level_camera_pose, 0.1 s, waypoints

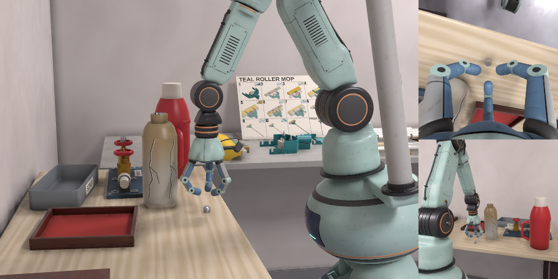R -7 398 1383, 0 100 1, -13 1 -99, 30, tips 0 -23 133, 20 12 133, -20 12 132. Base. Camera 1227, 0 18 98, 100 0 0
R498599596500600501487501401030t500500500i500500500m500500500 B500500500

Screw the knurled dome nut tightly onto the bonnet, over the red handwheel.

R498602596500600501486501401030i501500500
